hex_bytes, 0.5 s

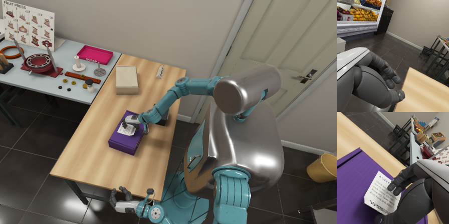R -74 972 623, -11 99 3, -94 -12 31, 50, tips 15 9 123, 21 74 126, 5 74 125. L -81 917 247, -44 45 77, 87 0 50, 13, tips 15 -33 124, 21 -60 125, 5 -60 125. Base. Camera 1070, 13 77 62, 99 -16 0

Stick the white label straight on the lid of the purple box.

80580584FB287F57FF8847F884680C7FF7D17F4800800800800800800800800800DC6800800800800800800800800800800800800
